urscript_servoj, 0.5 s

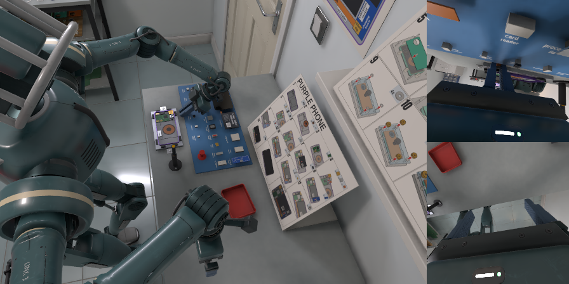R joints -13 124 21 119 -58 78 -144, 358 -320 281, 0 0 -100, 0 -100 0, 110. L joints 74 35 -102 60 -72 107 -155, 402 286 18, -73 1 -68, -1 -100 0, 9. Torso joints 392. Base. Camera 302 -531 1004, 16 55 -82, 97 -22 4
servoj([-0.2295, 2.1714, 0.3671, 2.0777, -1.0130, 1.3681, -2.5111]) # right
rq_move(0) # right
servoj([1.2842, 0.6083, -1.7807, 1.0528, -1.2508, 1.8755, -2.7038]) # left
rq_move(234) # left
set_torso([0.392])
set_base([0.000, 0.000, 0.0000])

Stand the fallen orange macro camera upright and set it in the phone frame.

servoj([-0.2277, 2.1710, 0.3669, 2.0793, -1.0131, 1.3685, -2.5101]) # right
servoj([1.3434, 0.7563, -1.7520, 1.3256, -1.3262, 1.7294, -2.5909]) # left
rq_move(235) # left
set_base([0.000, 0.000, -0.0002])
